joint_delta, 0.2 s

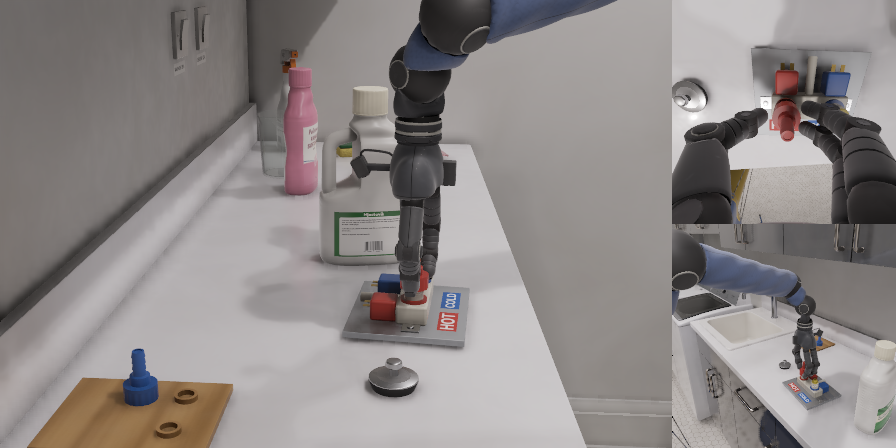R joints 148 32 -146 103 -63 40 -130, 750 -327 83, 0 -1 -100, 12 -99 1, 42, tips 0 -33 176, 15 31 178, -15 32 178. Torso joints 494. Base. Camera 506 693 469, 31 -90 -29, -94 -33 0

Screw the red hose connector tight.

R500498498500499502254484t500510500i500490500m500495500 T501 B500500500
